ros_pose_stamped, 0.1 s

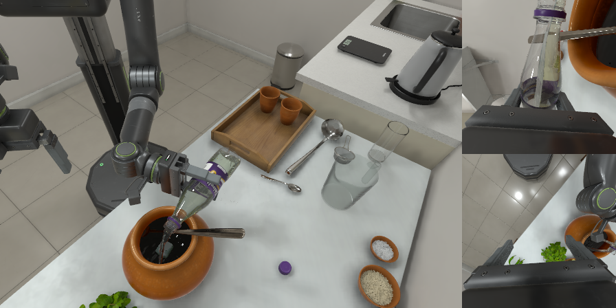R 608 59 297, 0 0 -100, 0 100 0, 110. L 625 394 202, 42 90 -8, -3 -7 -100, 57. Camera 937 358 692, -63 14 -76, 15 99 6
right_pose: {position: {x: 0.6080, y: 0.0590, z: 0.2972}, orientation: {x: -0.001, y: -1.000, z: 0.001, w: 0.001}}
right_gripper: {position: 0.1100}
left_pose: {position: {x: 0.6249, y: 0.3936, z: 0.2025}, orientation: {x: -0.717, y: 0.157, z: -0.147, w: 0.663}}
left_gripper: {position: 0.0571}

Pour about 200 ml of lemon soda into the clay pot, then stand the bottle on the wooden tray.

right_pose: {position: {x: 0.6078, y: 0.0589, z: 0.2974}, orientation: {x: 0.000, y: -1.000, z: 0.000, w: 0.001}}
left_pose: {position: {x: 0.6254, y: 0.3940, z: 0.2041}, orientation: {x: -0.715, y: 0.158, z: -0.146, w: 0.665}}
left_gripper: {position: 0.0546}
